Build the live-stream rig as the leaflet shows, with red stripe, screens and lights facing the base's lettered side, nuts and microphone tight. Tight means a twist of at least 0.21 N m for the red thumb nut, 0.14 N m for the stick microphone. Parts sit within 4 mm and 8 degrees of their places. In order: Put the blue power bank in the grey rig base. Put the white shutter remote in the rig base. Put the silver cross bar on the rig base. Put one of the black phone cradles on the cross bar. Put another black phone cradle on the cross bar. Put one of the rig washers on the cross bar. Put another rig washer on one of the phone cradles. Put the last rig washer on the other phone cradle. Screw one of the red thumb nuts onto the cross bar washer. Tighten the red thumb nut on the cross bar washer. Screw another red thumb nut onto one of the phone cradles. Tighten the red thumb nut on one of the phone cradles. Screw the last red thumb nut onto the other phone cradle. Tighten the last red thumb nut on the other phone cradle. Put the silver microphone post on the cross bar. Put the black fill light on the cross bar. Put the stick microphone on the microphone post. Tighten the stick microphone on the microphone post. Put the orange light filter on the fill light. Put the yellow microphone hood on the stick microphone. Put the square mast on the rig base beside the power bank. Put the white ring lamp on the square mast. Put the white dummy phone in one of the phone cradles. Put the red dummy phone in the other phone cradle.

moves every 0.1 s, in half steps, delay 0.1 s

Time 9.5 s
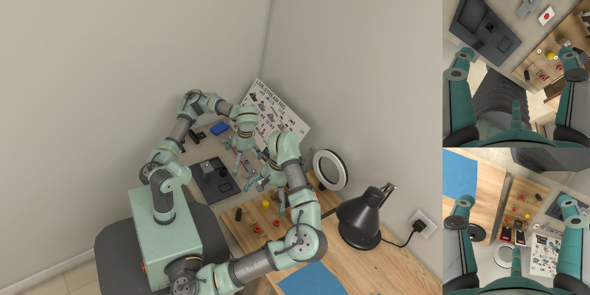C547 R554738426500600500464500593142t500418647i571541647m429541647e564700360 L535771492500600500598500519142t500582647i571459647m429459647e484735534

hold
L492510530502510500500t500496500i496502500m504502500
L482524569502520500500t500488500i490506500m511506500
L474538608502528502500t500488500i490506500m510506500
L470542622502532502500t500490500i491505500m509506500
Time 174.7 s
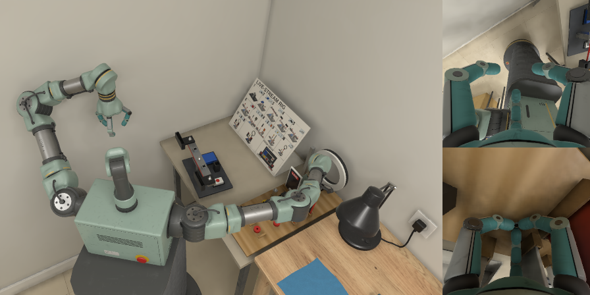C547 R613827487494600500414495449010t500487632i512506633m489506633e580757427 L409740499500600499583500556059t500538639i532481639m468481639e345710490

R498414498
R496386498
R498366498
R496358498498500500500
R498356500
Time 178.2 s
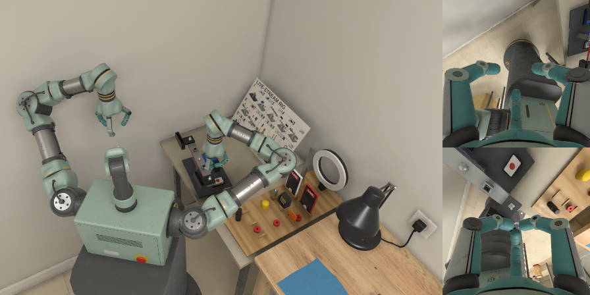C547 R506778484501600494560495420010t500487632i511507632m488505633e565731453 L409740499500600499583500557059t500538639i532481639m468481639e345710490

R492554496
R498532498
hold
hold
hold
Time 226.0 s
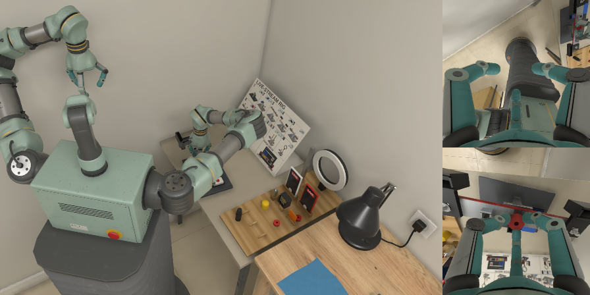C547 R491792513499600499497501600024t500480646i518510646m483511646e536701468 L397688492500600499583500556059t500538639i532481639m468481639e333657483

R500496498500628498500
R500496498500632498500
R498496498502632500500i491497496m506495497
R500496498502632500500
R500496498502632500500
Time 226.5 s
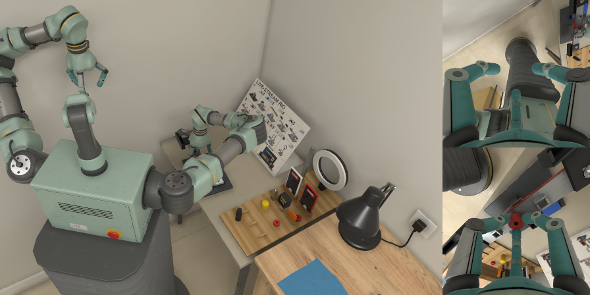C547 R491792513500600500578500562024t500480646i518510646m483510646e538706467 L397688492500600499583500556059t500538639i532481639m468481639e333657484

R500496498500634500500
R500496498500634500500
R500496498500632500500
R500496498500632500500
R500496498500632500500i493496497m506495497
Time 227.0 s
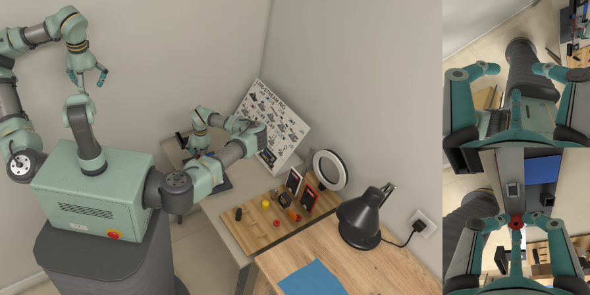C547 R491792513500600500595500470024t500480646i517510645m483510646e539711465 L397688492500600499583500556059t500538639i532481639m468481639e333657484

R500496498500632500500
R500496498500632498500
R500496498500632498500
R500496498500632500500
R500496498500632500500
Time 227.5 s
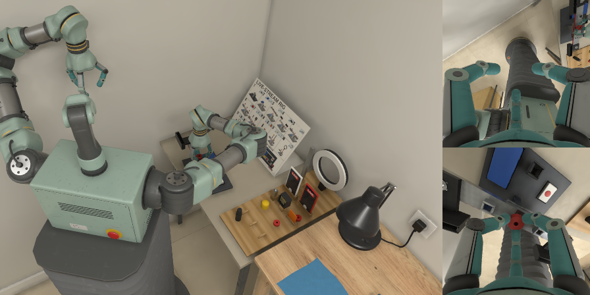C547 R491792513500600500530500405024t500480646i517510646m482510646e539717463 L397688492500600499583500556059t500538639i532481639m468481639e333657484

R500496498500632500500
R500496498500634498500
R500496498500634500500
R502496498500632500500
R502496498500632500500
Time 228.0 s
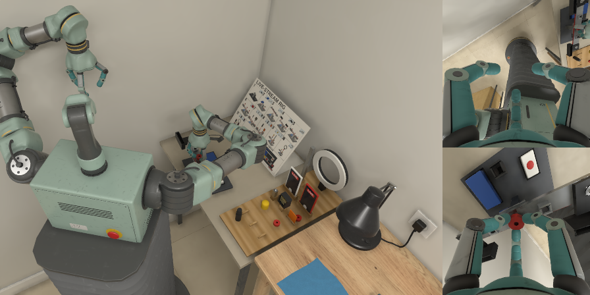C547 R491792513500600500438500422024t500480646i518510646m482510646e539723462 L397688492500600499583500556059t500538639i532481639m468481639e333657484

R502496498500632498500
R500496498500632498500t500506497i492494496m509493495
R500496498500626500500t500507497i491493495m510492495
R500496498500590500500t500508496i489492494m511492494
Rt500507497i491494495m508493495
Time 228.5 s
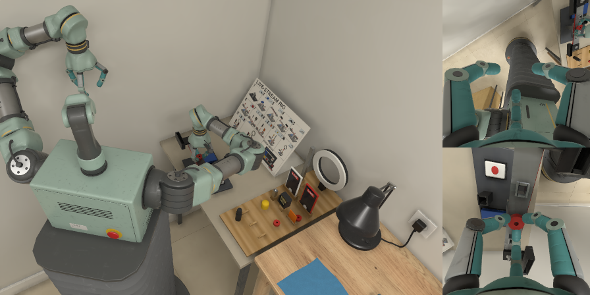C547 R491792513500600500400500505024t500480645i518510646m483510646e538730460 L397688492500600499583500556059t500538639i532481639m468481639e333657484

Rt500506498i492495496m507494496
Rt500505498i493495497m506494497
Rt500506498
Rt500507497i491494495m508493495
Rt500504499i495497498m504496498
Rt500499500i499500500m501500500
R502494496t500498500i501501500m499501500
R500490496
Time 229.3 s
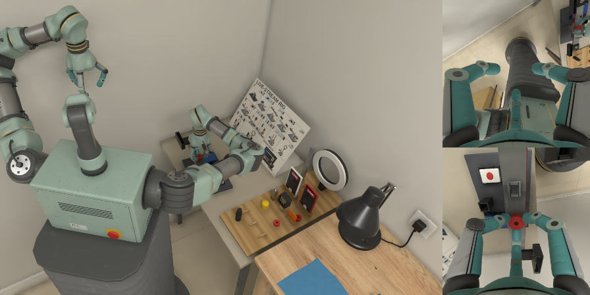C547 R491792513500600499401500517026t500479646i519511646m482511646e538732460 L397688492500600499583500556059t500538639i532481639m468481639e333657484

R500490498500478500500
R500490498500436500500t500499500i501500500m499500500
R500494498500398500500t500498500i502501500m498501500
R500496498500376500500e503476510
R498498496500370500500t500498500m498501500
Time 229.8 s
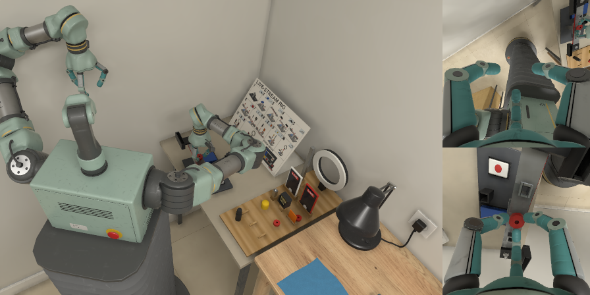C547 R492791513500600500402500479030t500477646i520512646m480512646e539728461 L397688492500600499583500556059t500538639i532481639m468481639e333657484

R500498496500368500500t500498500i501501500m498501500
R500496498500368502500i501501500
R500496498500368502500t500499501
R500498498500368500500i501500501
R500498498502368500500
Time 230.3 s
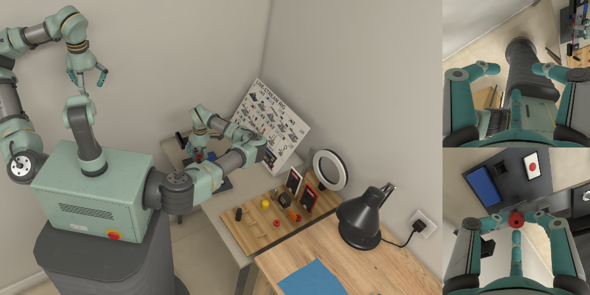C547 R491791513500600500462500408035t500475646i522513646m478513646e540722462 L397688492500600499583500556059t500538639i532481639m468481639e333657483

R500498498500368500500
R500496498500368500500
R500496498500368500500
R500496498500368500500
R500498498500368500500
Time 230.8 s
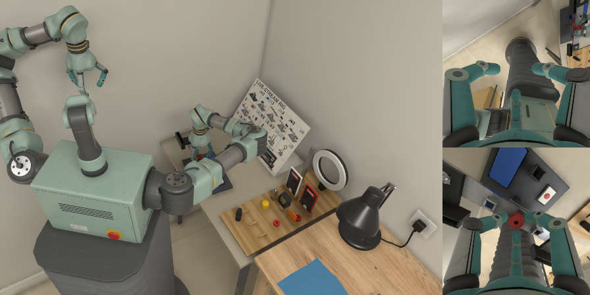C547 R491791513500600500555500416035t500474647i522513647m478513646e540716464 L397688492500600499583500556059t500538639i532481639m468481639e333657483

R500498496500368500500
R500498496500368502500
R500496498500368502500
R500496498500368500500
R498496498500368500500
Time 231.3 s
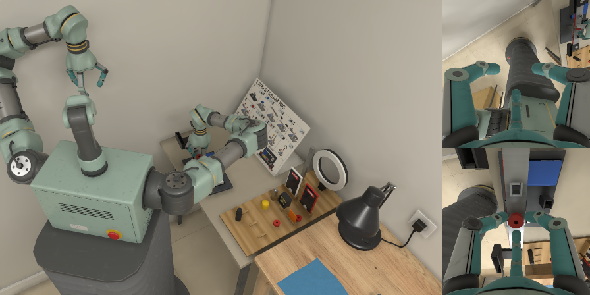C547 R491791513500600500600500497035t500474647i522513647m478513646e539710465 L397688492500600499583500556059t500538639i532481639m468481639e333657483

R498498498500368500500
R500498498500368500500
R500498498500368500500
R500496498500368500500
R500496498500368500500
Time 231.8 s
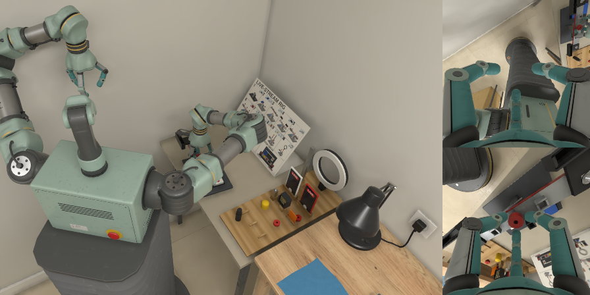C547 R491791513500600500559500581035t500474647i522513647m478513646e538705467 L397688492500600499583500556059t500538639i532481639m468481639e333657483

R500496498500368500500
R500498496500392500500
R500498496500432500500
R500498496
hold
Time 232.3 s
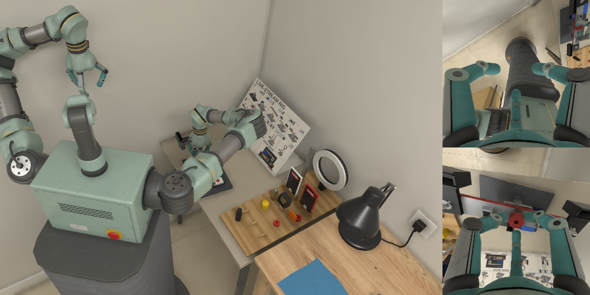C547 R491791513500600500486500599035t500474647i522513647m478513646e536701468 L397688492500600499583500556059t500538639i532481639m468481639e333657483

Rt500509500i492496500m506496501
Rt500512500i490494500m509494501
Rt500502499i497498499m503498500
Rt500503497i495497496m504498497
Rt500505496i493496495m505497495
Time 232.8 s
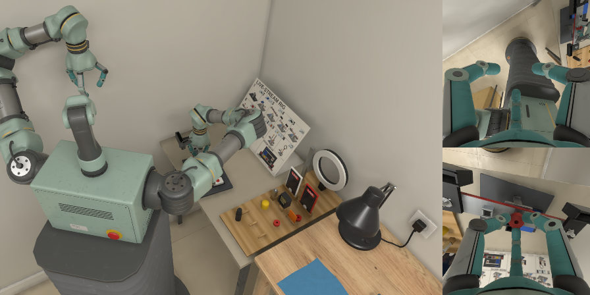C547 R491791513500600500485500599025t500480647i518510647m482510647e536700468 L397688492500600499583500556059t500538639i532481639m468481639e333657483

Rt500505499i495497498m503498498
hold
Rt500504499
R502500498500524500500i496498498m503498499
R502500498500564500500t500505498i495497498m504497499
R500500498500602500500
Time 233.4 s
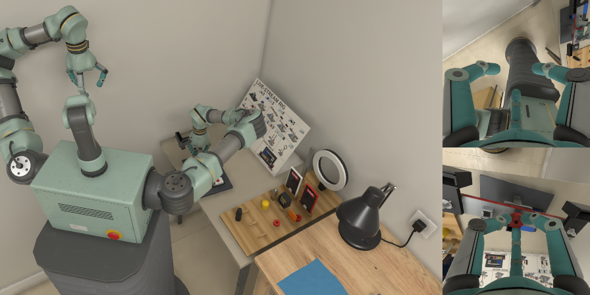C547 R491791513500600500491500600020t500482646i516508646m484509645e536700468 L397688492500600499583500556059t500538639i532481639m468481639e333657483

R500500498500624500500
R502502498500632500500i494499498m504498498
R502502496500634500500
R502502496500634500500i495499498
R500502496500634500500
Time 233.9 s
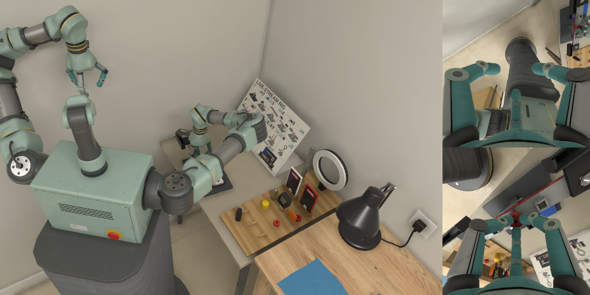C547 R491791513500600500572500570016t500486645i515507645m486509645e537704467 L397688492500600499583500556059t500538639i532481639m468481639e333657483

R500502496500634500500
R500502496500634500500
R500502496500634500500
R500502496500634500500
R500502496500634500500
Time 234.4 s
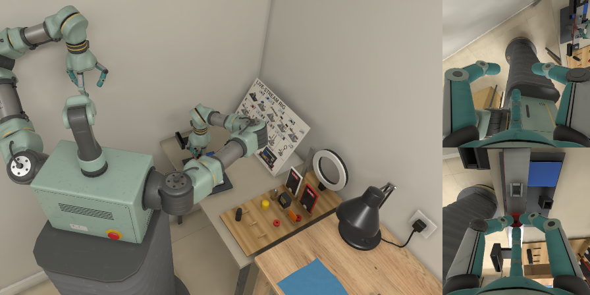C547 R492791513500600500598501480016t500486645i515507645m485509645e539709465 L397688492500600499583500556059t500538639i532481639m468481639e333657483

R498502496500632500500
R498502498500632500500
R498502498498634500500
R498502498498634500500e496540496
R498502498500634500500
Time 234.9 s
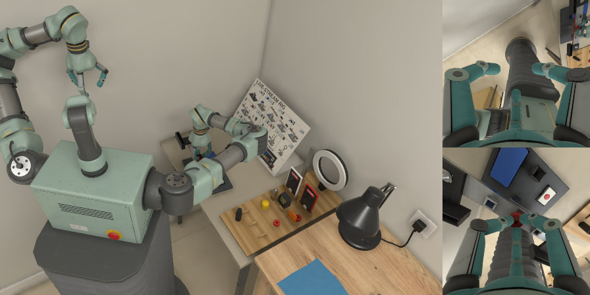C547 R492791513500600500539500408016t500486644i515507645m486509645e540715464 L397688492500600499583500556059t500538639i532481639m468481639e333657483

R498502498500634500500
R500502498500634500500
R500502498500634500500
R500502498500634500500
R498502498500634500500
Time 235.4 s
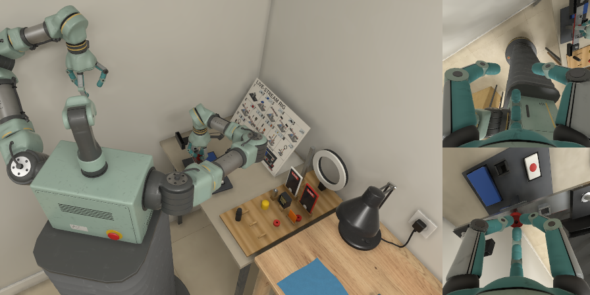C547 R491791513500600500446500416016t500486644i515507645m486510645e540722462 L397688492500600499583500556059t500538639i532481639m468481639e333657483

R500502500500634500500
R500502500500634500500
R500502500500634500500
R500502500500610500500
R500502500500568500500
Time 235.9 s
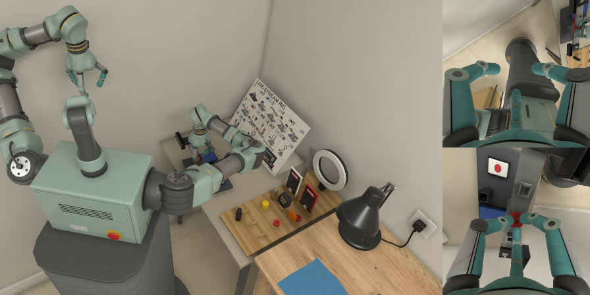C547 R491791513500600500400500496016t500486644i515507645m486510645e539729461 L397688492500600499583500556059t500538639i532481639m468481639e333657483

hold
hold
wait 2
Rt500500501i495500499m502497499
Rt500496501i499502500m499499500
Rt500491502i504505501m495501501
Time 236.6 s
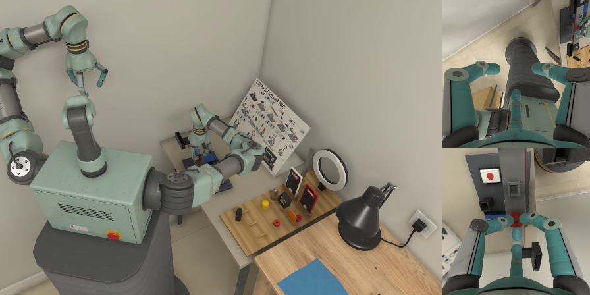C547 R491791513500600499401500517016t500486645i515506645m486510645e538731460 L397688492500600499583500556059t500538639i532481639m468481639e333657483

Rt500490502i505505501m493502501
Rt500491502i506506502m493503502
Rt500497500i506507502m496502501
Rt500499500m499501500
Ri505506502
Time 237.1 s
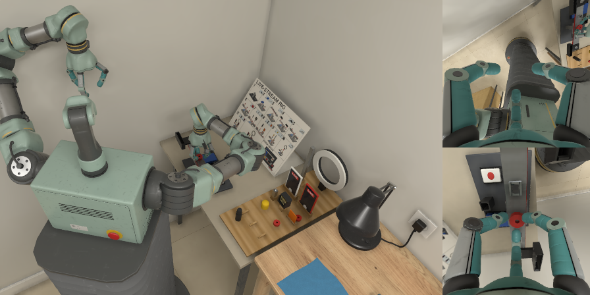C547 R492791513500600499401500517032t500476646i520511646m479512647e538731460 L397688492500600499583500556059t500538639i532481639m468481639e333657483

R498498496502478500500t500498500i502501500m499501500
R498496496500436500500m498501500
R500496496500396500500i500499500
R500496498500374500500
R500498498500366500500
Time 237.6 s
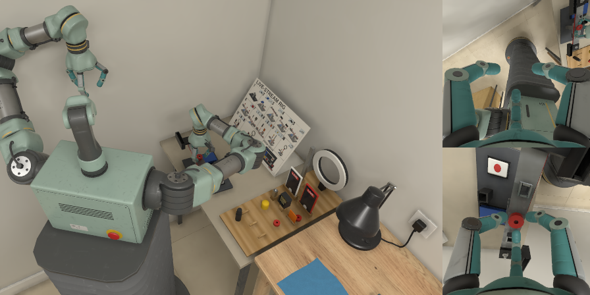C547 R491791513500600499402500478036t500474646i523514647m478513646e539729461 L397688492500600499583500556059t500538639i532481639m468481639e333657483

R500498498502366500500
R500496498502366500500
R500496498500366500500
R500496498500364500500
R500498498500364500500
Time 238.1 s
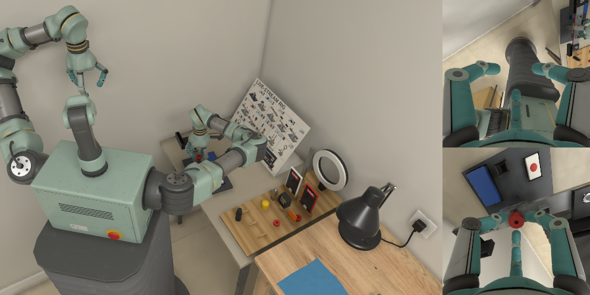C547 R491791513500600500464500407037t500474646i523514647m477513646e540721462 L397688492500600499583500556059t500538639i532481639m468481639e333657483

R500498498500366500500
R500498496500366500500
R500496498500366500500
R500496498500364500500
R500496498500364500500
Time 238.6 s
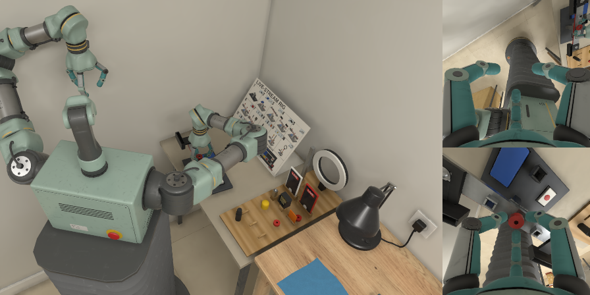C547 R491791513500600500558500419037t500474646i523514647m477513646e539715464 L397688492500600499583500556059t500538639i532481639m468481639e333657483

R500498496500364500500
R500498498500366502500
R500498496500366502500
R500496498500366500500
R500496498500364500500
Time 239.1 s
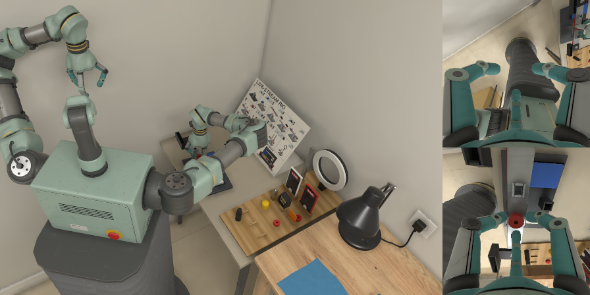C547 R491792513500600500600500504037t500474646i523514647m477513646e539709465 L397688492500600499583500556059t500538639i532481639m468481639e333657483

R498496498500364500500
R500498498500366500500
R500498498500366500500
R500498498500366500500
R500496498500364500500
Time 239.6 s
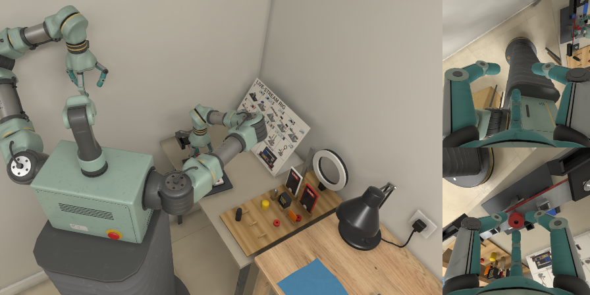C547 R491792513500600500551500586037t500474646i523514647m477513646e537704467 L397688492500600499583500556059t500538639i532481639m468481639e333657483

R500498496500364500500
R500496498500388500500
R500498496500430500500
hold
hold
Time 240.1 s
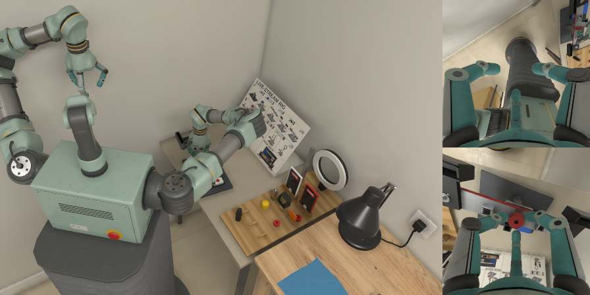C547 R491791513500600500475500597037t500474646i523514647m477513646e536700468 L397688492500600499583500556059t500538639i532481639m468481639e333657483

Rt500508500i492495500m507496500
Rt500511500i489494500m510494500
Rt500506500i495497499m505497500
Rt500502498i495497497m504498498
Rt500504497i493496495m506497496
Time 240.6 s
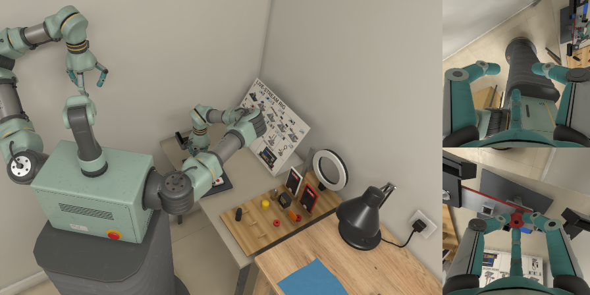C547 R491791513500600500474500596024t500480647i518510647m482510647e536700468 L397688492500600499583500556059t500538639i532481639m468481639e333657483

Rt500502498i496497497m504498497
Ri497498498m503498498
hold
R500496498500526500500i496498499
R500496498500570500500
R500498498500610500500
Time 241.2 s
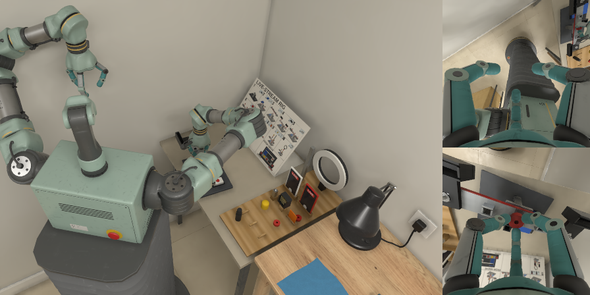C547 R491791513500600500481500598023t500480646i517509646m483509645e536700468 L397688492500600499583500556059t500538639i532481639m468481639e333657483

R500498498500632500500t500502500
R500500496500640500500
R502500496500642500500t500502500i496500499m503498499
R502502496500644500500t500503499i495499498m504497499e506536494
R500502496500642500500
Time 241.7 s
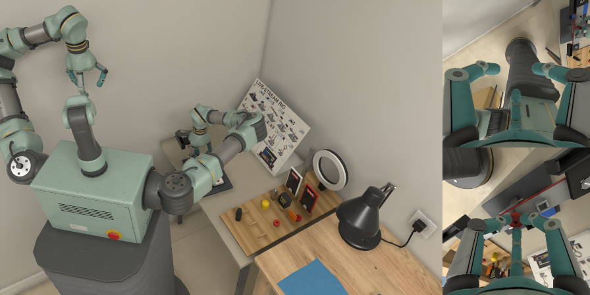C547 R491791513500600500569500572018t500483645i514507645m486510645e537703467 L397688492500600499583500556059t500538639i532481639m468481639e333657483

R500502496500642500500
R498502496500642500500
R498502496500642500500
R498502496500644500500
R498502496500642500500
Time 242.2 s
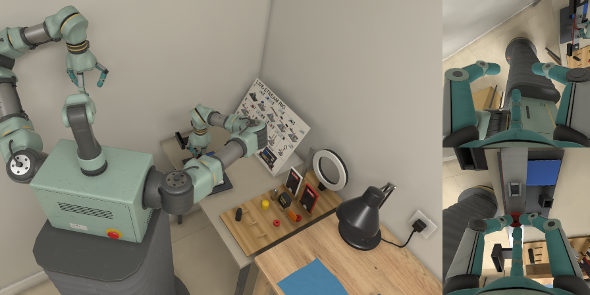C547 R492791513500600500597500476016t500484645i514506645m487511645e539710465 L397688492500600499583500556059t500538639i532481639m468481639e333657484

R498502496500642500500
R496502496500642500500
R498502498500644500500
R498502498500644500500
R498502498500642500500
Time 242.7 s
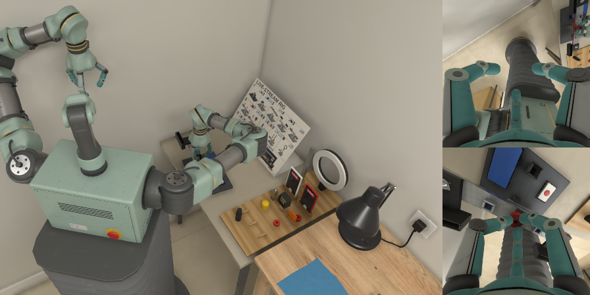C547 R492791513500600500528500404016t500485644i515506645m488511645e540716463 L397688491500600499583500556059t500538639i532481639m468481639e333657484

R498502498500618500500
R498502500500574500500
hold
hold
hold
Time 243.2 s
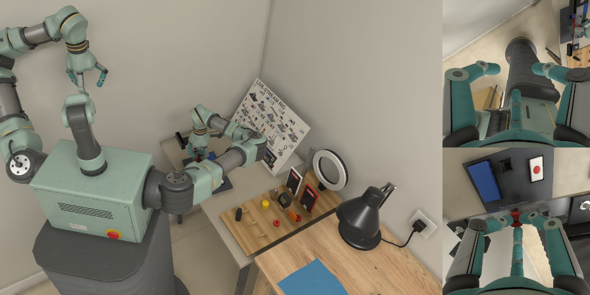C547 R491791513500600500466500406016t500485644i515506645m488511645e540721462 L397688492500600499583500556059t500538639i532481639m468481639e333657484

hold
Rt500499500i496501499m500496499
Rt500495501i501503500m496498500
Rt500491502i505506501m492501501
R500502498t500490502i507507502m491503502
Ri508506502m492504502
Ri504503501m496502501
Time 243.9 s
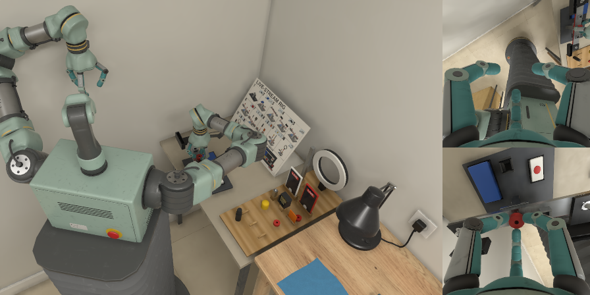C547 R491792513500600500466500406031t500476646i520511646m480512646e539721462 L397688492500600499583500556059t500538639i532481639m468481639e333657484

hold
hold
R500500498
R500506498
R500510498t500504500i496497500m504497500
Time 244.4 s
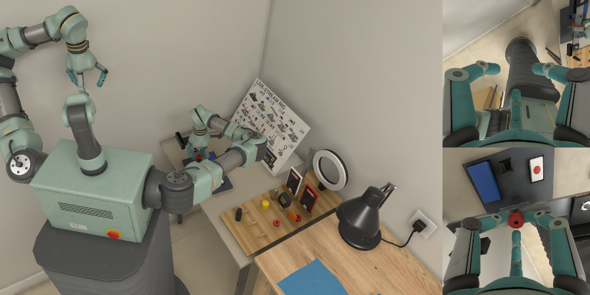C547 R491792513500600500466500406036t500474646i523513647m478513647e540721462 L397688492500600499583500556059t500538639i532481639m468481639e333657484

hold
Rt500504500i496497500m504497500
Rt500504500i496498500m504498500
Rt500504500i496498500m501500500
Rt500499500i498499500
Rt500509496i488493494m513492494
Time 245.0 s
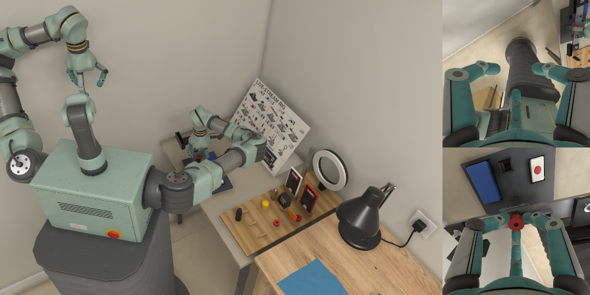C547 R491793513500600500466500406026t500478647i518510647m481511647e539722462 L397688492500600499583500556059t500538639i532481639m468481639e333657484

Rt500517491i479488486m523487486
Rt500519490i477487485m524486485
Rt500518491i478488486
Rt500519491i477488486m525486485
Rt500521489i474486483m527485482
R498496496500510500500t500523488i472485480m530483479
R498496496500530500500t500524486i470484478m531482477
R498496496500550500500
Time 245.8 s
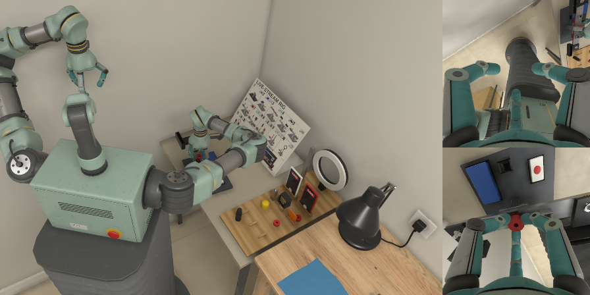C547 R492793513500600500463500407022t500481646i516508646m483510646e539722462 L397688492500600499583500556059t500538639i532481639m468481639e333657484

R498496498500560498500t500522488i472487481m528483480
R500496498500564498500t500516492i477492487m521485486
R500494496500564500500t500519491i473491484m522482484
R500494496500564500500t500521489i469490481m525480481
R500496496500564500500t500524487i466489478m527478478
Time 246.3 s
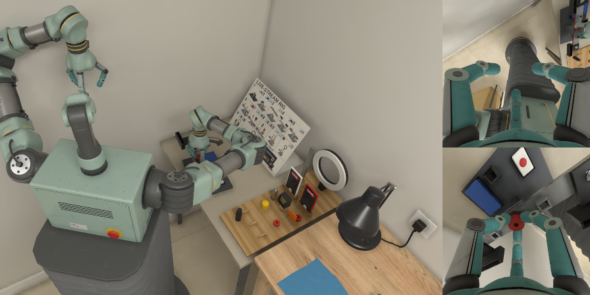C547 R491793513500600500427500431022t500481645i518506646m485512646e539725462 L397688492500600499583500556059t500538639i532481639m468481639e333657484

R500496498500552500500
R500496498500534500500i466490478m527477478
Rt500523487i466491478m526476478
hold
Ri465492478m525475478
